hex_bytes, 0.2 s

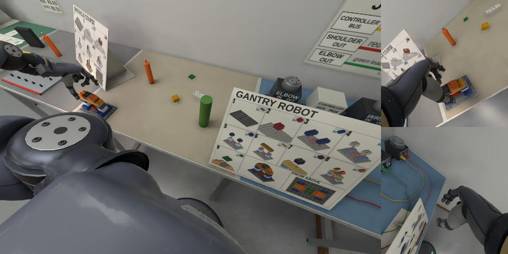R 468 229 121, 0 100 -2, 90 -1 -43, 46, tips 15 16 124, 23 77 125, 6 77 126, -10 40 66, -22 39 60. L -432 412 461, 2 100 0, -46 1 -89, 58, tips 15 0 126, 20 -95 126, 5 -51 103, -10 -40 66, -21 -39 60. Base. Head 37 56. Camera 556, 0 83 55, 100 0 0

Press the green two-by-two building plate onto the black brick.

80080080080080080084280080080080080080080080080080080080080080080080080080080080080040E80082C7F67DE7C87F380981978B800800800800800800800800800800800
